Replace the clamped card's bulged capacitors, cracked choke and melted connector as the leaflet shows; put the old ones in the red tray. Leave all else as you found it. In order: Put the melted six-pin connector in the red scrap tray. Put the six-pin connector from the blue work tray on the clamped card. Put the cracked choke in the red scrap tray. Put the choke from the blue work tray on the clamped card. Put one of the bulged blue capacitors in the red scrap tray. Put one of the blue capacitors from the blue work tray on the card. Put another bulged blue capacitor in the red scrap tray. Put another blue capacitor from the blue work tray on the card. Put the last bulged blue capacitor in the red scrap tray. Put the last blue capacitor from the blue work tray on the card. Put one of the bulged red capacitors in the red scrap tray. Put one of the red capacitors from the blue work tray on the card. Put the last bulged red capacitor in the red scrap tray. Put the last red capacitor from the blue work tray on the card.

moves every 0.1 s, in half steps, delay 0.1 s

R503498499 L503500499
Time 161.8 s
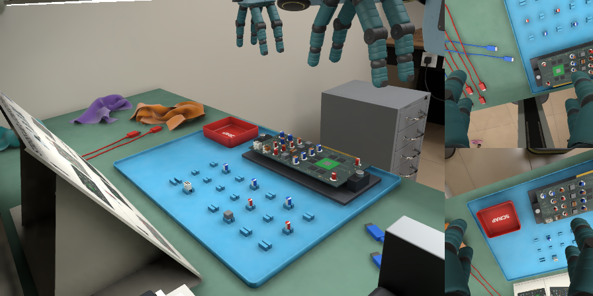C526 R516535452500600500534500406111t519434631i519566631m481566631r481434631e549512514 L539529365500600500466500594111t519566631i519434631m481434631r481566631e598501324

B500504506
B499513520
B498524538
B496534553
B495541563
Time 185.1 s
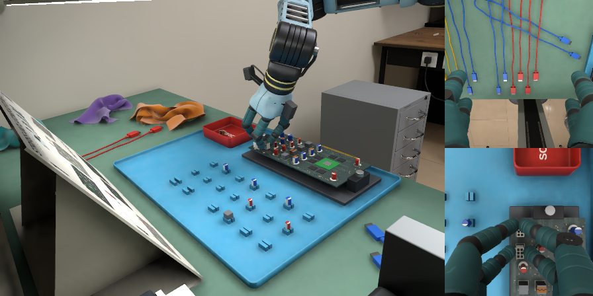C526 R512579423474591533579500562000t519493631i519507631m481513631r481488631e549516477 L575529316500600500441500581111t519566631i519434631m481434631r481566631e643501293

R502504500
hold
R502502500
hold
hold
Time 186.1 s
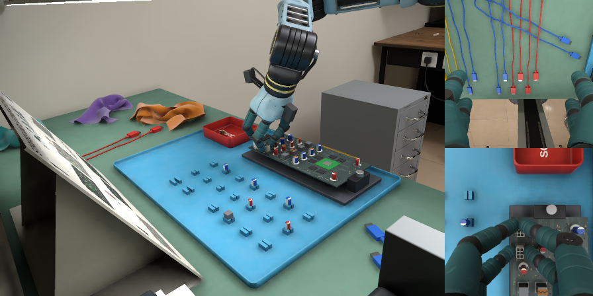C526 R512580423474591533579500562000t519493631i519507631m481513631r481488631e549516477 L575529316500600500441500581111t519566631i519434631m481434631r481566631e643501293

hold
hold
Rt500499500i500501500m500497499r500503499
Rt500495500i500505500m500500499r500499499
Rt500493501i500507501m500502500r500497500
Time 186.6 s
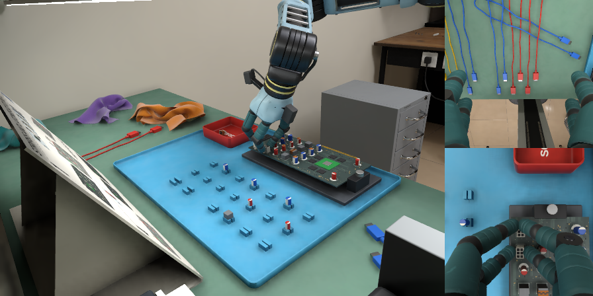C526 R512580423474591533579500562000t519493631i519507631m481513631r481488632e548516476 L575529316500600500441500581111t519566631i519434631m481434631r481566631e643501293

hold
Rt500496500i500504500m500502500r500498500
Rm500501500
hold
hold
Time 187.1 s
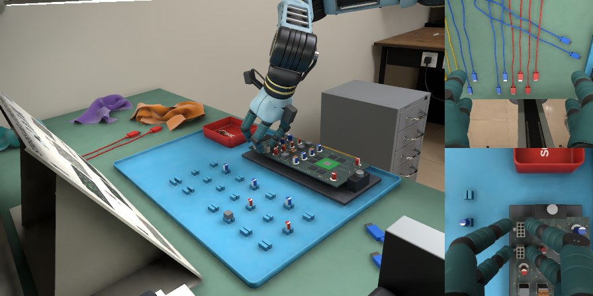C526 R512580423474591533579500562012t519485631i519514631m481515631r481485631e548516476 L575529316500600500441500581111t519566631i519434631m481434631r481566631e643501293

hold
R502492502
R504484501
R504474499
R504470499500498500500t500497500i500503500m500503500r500497500
R511466494500484500500e503486508
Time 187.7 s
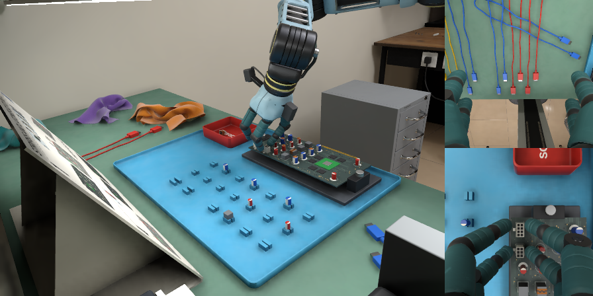C526 R512579423474591533579500562013t519485631i519514631m481515631r481485631e549516477 L575529316500600500441500581111t519566631i519434631m481434631r481566631e643501293

R521466489500468500500e506482515
R532472482500444500500
R539480477500426500500
R545490474500414500500
R549498473500410500500
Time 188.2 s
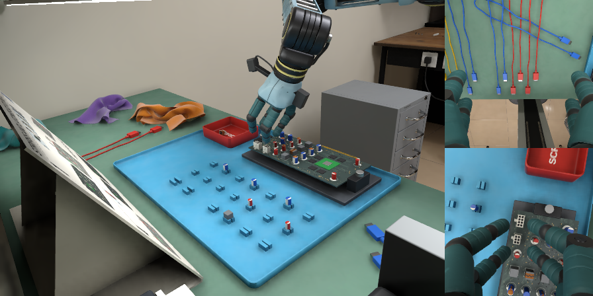C526 R516573421467591526562500578019t519482631i519517631m481518631r481482631e550513480 L575529316500600500441500581111t519566631i519434631m481434631r481566631e643501293

R549506473500418500500
R545514476500432500500
R534516481500454500500
R521514489
R509510495
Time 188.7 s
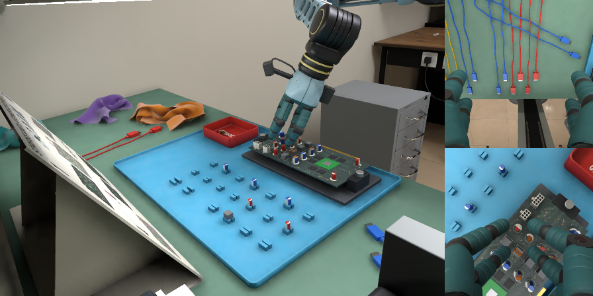C526 R523574416458591509520500598019t519482631i519517631m481518631r481482631e554513486 L575529316500600500441500581111t519566631i519434631m481434631r481566631e643501293

hold
hold
hold
hold
R502506502
R502516502
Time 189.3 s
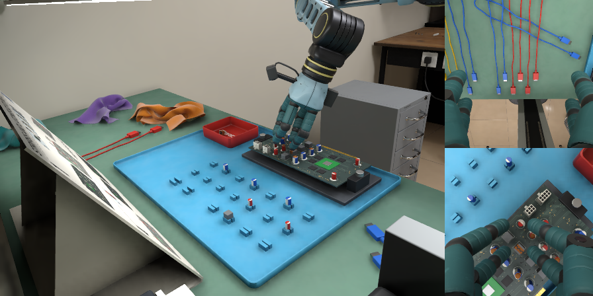C526 R524576415458591505512500599019t519482631i519517631m481518631r481482631e555514487 L575529316500600500441500581111t519566631i519434631m481434631r481566631e643501293

R502520502
R502520500
R502516500
hold
R504506499
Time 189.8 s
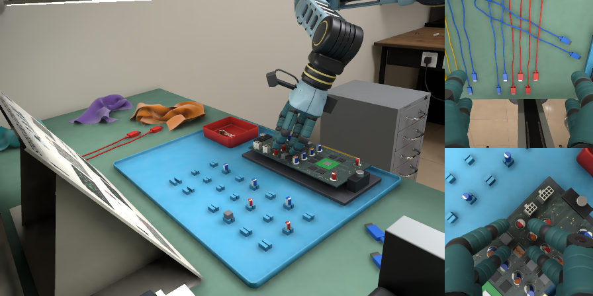C526 R524580415458591505513500599019t519482631i519517631m481518631r481482631e554514487 L575529316500600500441500581111t519566631i519434631m481434631r481566631e643501293

R504504499
hold
hold
hold
Rt500505500i500495500m500495500r500506500
hold
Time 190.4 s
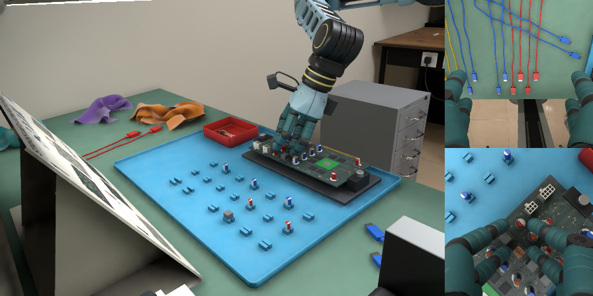C526 R525581415458591505512500599019t519482631i519517631m481518631r481482631e554515486 L575529316500600500441500581111t519566631i519434631m481434631r481566631e643501293

Rt500505500m500495500r500506500
Rt500505500i500495500m500500499r500500499
Rt500505500i500495500m500500499r500500499
Rt500505500
Rt500505500i500495500
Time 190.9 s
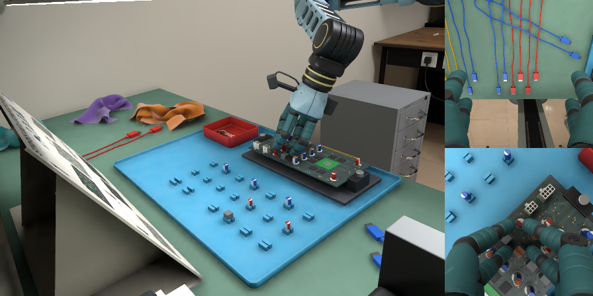C526 R525580415458591505513500599004t519490631i519511631m481516631r481484631e554515486 L575529316500600500441500581111t519566631i519434631m481434631r481566631e643501293

Rt500504500i500495500
Rt500501499i500499499m500498499r500502499
Ri500499499m500497499r500503499
R502498500
R502494500
R502490500t500501500
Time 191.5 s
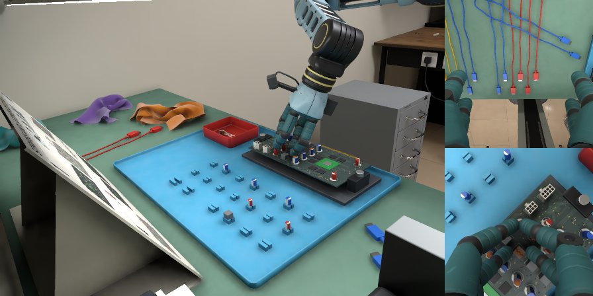C526 R525581415458591505513500599000t519493631i519508631m481516631r481485631e554515486 L575529316500600500441500581111t519566631i519434631m481434631r481566631e643501293

R502486500
R502480500
R502474500
R502470500
R502472500
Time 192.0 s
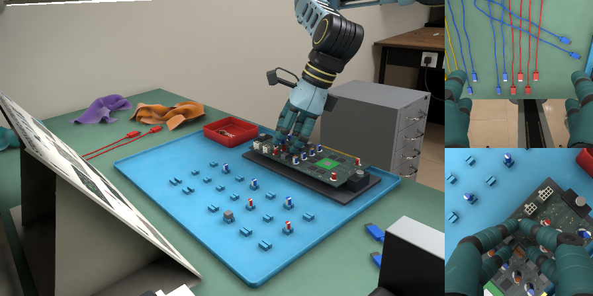C526 R525579415458591505513500599000t519493631i519508631m481516631r481485631e555514487 L575529316500600500441500581111t519566631i519434631m481434631r481566631e643501293

R502478500
hold
hold
hold
hold
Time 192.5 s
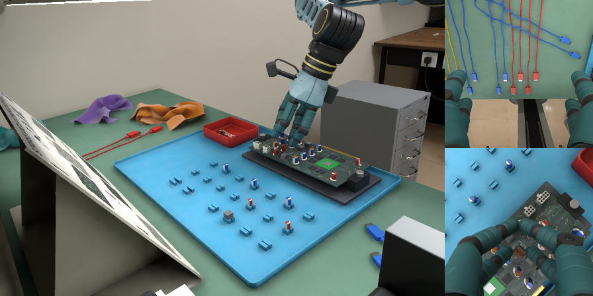C526 R524574415458591505512500599000t519493631i519508631m481516631r481485631e555513487 L575529316500600500441500581111t519566631i519434631m481434631r481566631e643501293

R492492517
R478488535
R460488562
R442492582
R428496600
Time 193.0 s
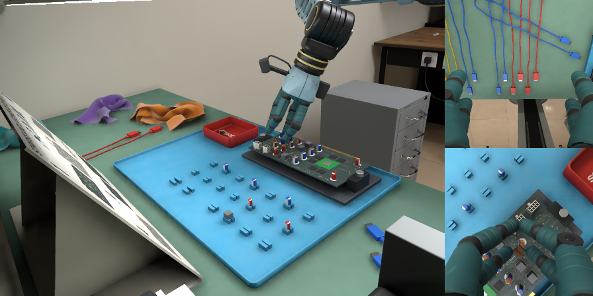C526 R522573419458591505512500599000t519493631i519508631m481516631r481485631e557512491 L575529316500600500441500581111t519566631i519434631m481434631r481566631e643501293

R420496613
R417496618
R415498622
R417504620
R422512613
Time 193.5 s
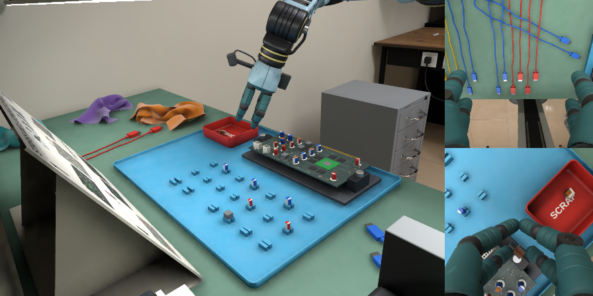C526 R505573441459591505512500599000t519493631i519508631m481516631r481485631e568510501 L575529316500600500441500581111t519566631i519434631m481434631r481566631e643501293

R436526595e518502514
R451538573e505506505
R472534546e498506500
Re496504499
R497508508
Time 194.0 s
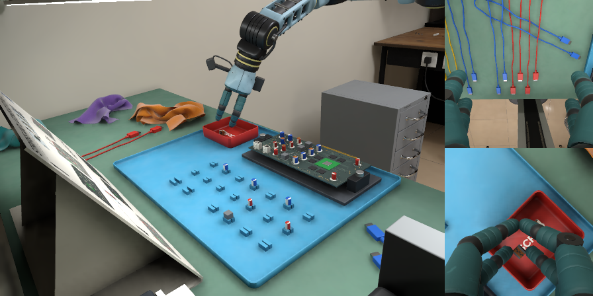C526 R494579457459591505513500599000t519493631i519508631m481516631r481485631e572510504 L575529316500600500441500581111t519566631i519434631m481434631r481566631e643501293

hold
hold
hold
R502510500
R502520500
R502526500
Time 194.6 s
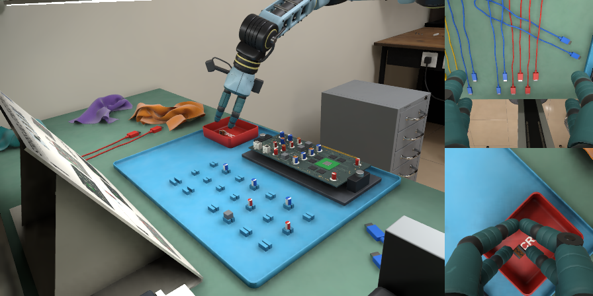C526 R493579457458591505513500599000t519493631i519508631m481516631r481485631e572510504 L575529316500600500441500581111t519566631i519434631m481434631r481566631e643501293

R502524500
R502516500
hold
Rt500498500i500502500m500499500r500501500
R504500497t500493500i500507500m500501500r500499500
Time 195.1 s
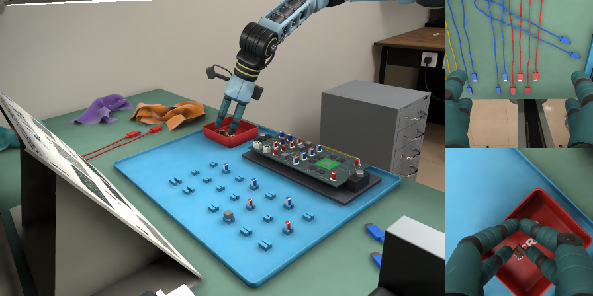C526 R493584457458591505513500599000t519493631i519508631m481516631r481485631e571510503 L575529316500600500441500581111t519566631i519434631m481434631r481566631e643501293

Rt500490500i500509500m500502500r500498500
Rt500491500i500508500r500498500
hold
R502496500
R502486500
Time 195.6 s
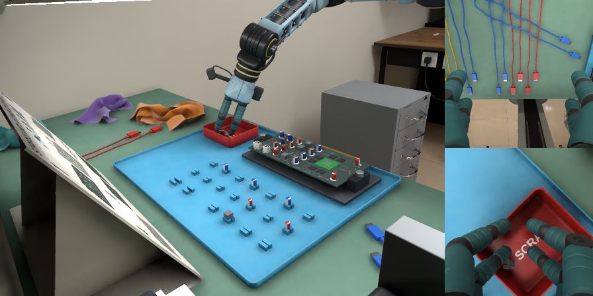C526 R493584457458591505513500599017t519483631i519517631m481518631r481483631e571510503 L575529316500600500441500581111t519566631i519434631m481434631r481566631e643501293

R502474498
R502458488500496500500
R502448471500492500500
R500444439500478500500
R498450405500462500500
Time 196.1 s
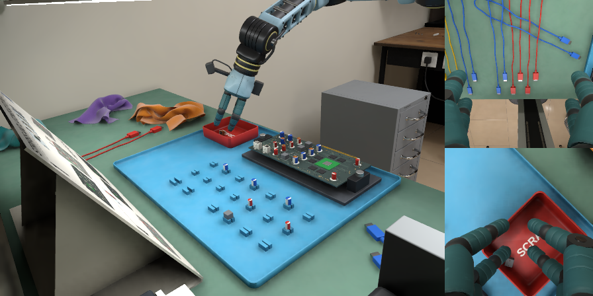C526 R493579456458591505511500599019t519482631i519518631m481518631r481482631e571510503 L575529316500600500441500581111t519566631i519434631m481434631r481566631e643501293

R495464374500442500500
R495478355500428500500
R495490343498416500500e439508448
R497494339498408500500e433506436
R501496337498402500500e432504428
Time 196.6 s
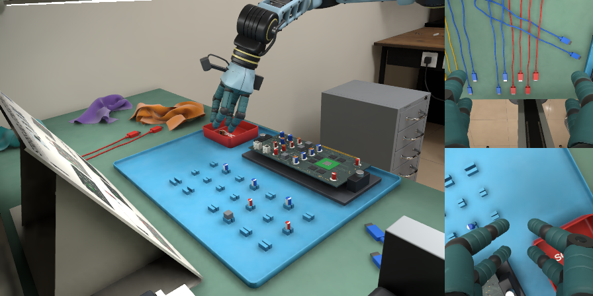C526 R492573433459591490476499597019t519482631i519518631m481518631r481482631e563511497 L575529316500600500441500581111t519566631i519434631m481434631r481566631e643501293

R501496337498398500500
R501496337498398502500
R501496338498400502500
R503498338498404500500
R503500340498410500500
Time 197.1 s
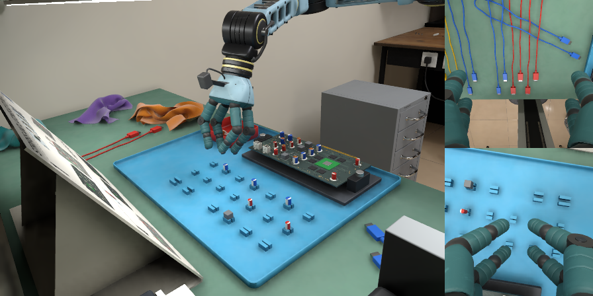C526 R492573402474591468422500563019t519482631i519518631m481518631r481482631e551513482 L575529316500600500441500581111t519566631i519434631m481434631r481566631e643501293

R504512348498422500500
R504528362496434501500
R504544393496456503500
R504552423498474502500
R502544455498488502500
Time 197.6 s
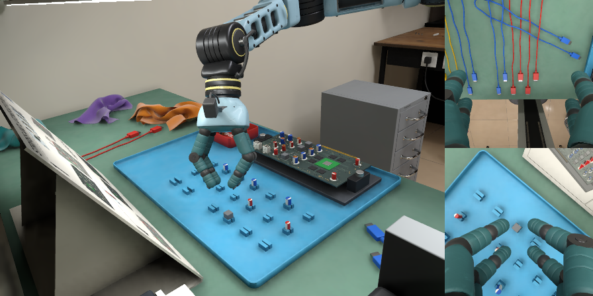C526 R493576375494591459402501518019t519482631i519518631m481518631r481482631e543517458 L575529316500600500441500581111t519566631i519434631m481434631r481566631e643501293

R501530480
hold
hold
R502502502
hold
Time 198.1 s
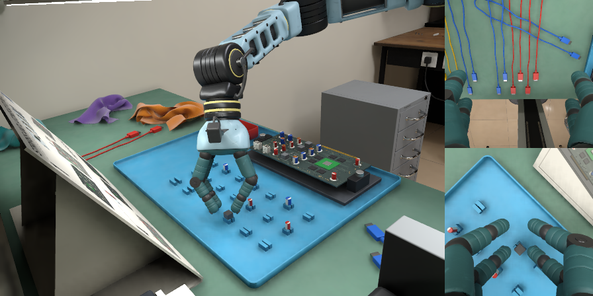C526 R493582369495591458401500512019t519482631i519518631m481518631r481482631e542520452 L575529316500600500441500581111t519566631i519434631m481434631r481566631e643501293

hold
hold
R502508502
R500516502
R500520502
R500520500
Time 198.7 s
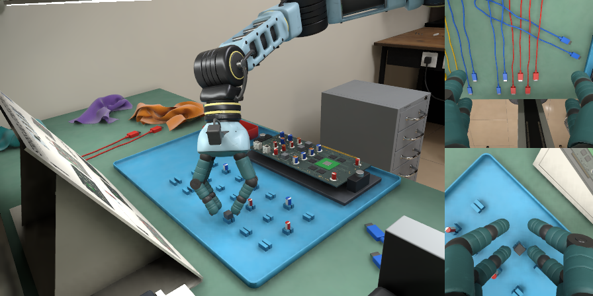C526 R493583369495591458401500512019t519482631i519518631m481518631r481482631e542520452 L575529316500600500441500581111t519566631i519434631m481434631r481566631e643501293

R502516500
R504512501
R504506501
hold
R502500500
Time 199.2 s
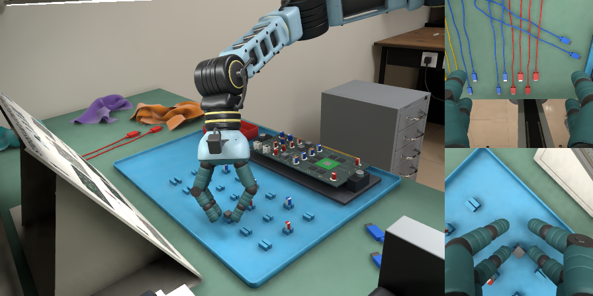C526 R492587369495591458401500512019t519482631i519518631m481518631r481482631e542521451 L575529316500600500441500581111t519566631i519434631m481434631r481566631e643501293

R502500500t500504500i500496500m500495500r500505500
hold
Rt500504500i500496500r500505500
Rt500504500i500496500m500501500r500500499
Rt500504500i500496500r500500499
Rt500504500i500496500
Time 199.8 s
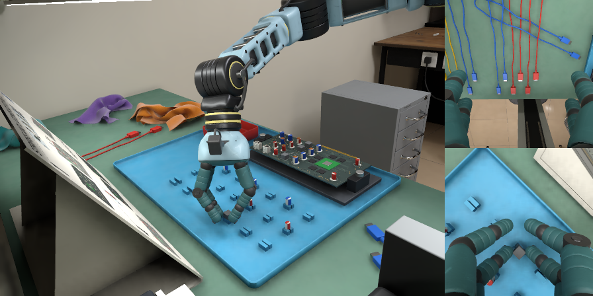C526 R492587369495591458401500512010t519487631i519513631m481516632r481485632e542522451 L575529316500600500441500581111t519566631i519434631m481434631r481566631e643501293

Rt500505500i500496500
Rt500505500i500496500m500499500
Rt500505500i500496500
Ri500496500
Rt500500499i500499499m500497499r500502499
